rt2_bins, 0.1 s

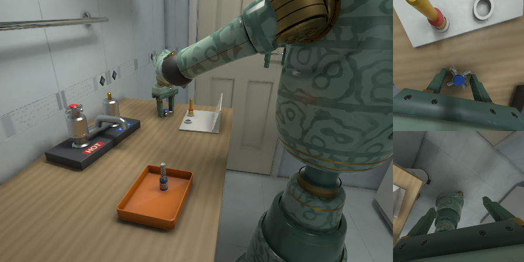R 414 -232 203, 0 0 -100, 0 -100 0, 110. L 570 244 15, -1 0 -100, -33 95 0, 56. Base. Camera -266 698 409, 72 -53 -45, -58 -81 3

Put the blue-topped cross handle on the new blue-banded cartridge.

0 128 128 128 128 128 128 0 128 128 128 128 128 128 126 128 128 128
